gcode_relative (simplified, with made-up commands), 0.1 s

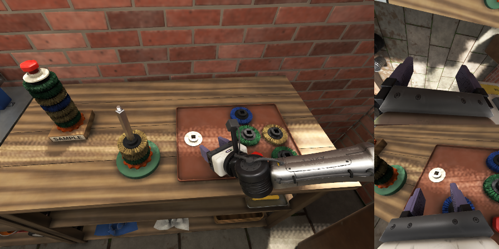R 542 -104 97, 79 36 -50, 42 -91 0, 56. L 330 400 346, 0 0 -100, 0 -100 0, 94. Camera 237 -5 578, 64 -4 -77, -6 -100 0

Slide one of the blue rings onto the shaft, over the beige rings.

T1 G91 G1 X0.0 Y-14.2 Z-7.4 A0.1 B0.0 C-0.5 S56.3
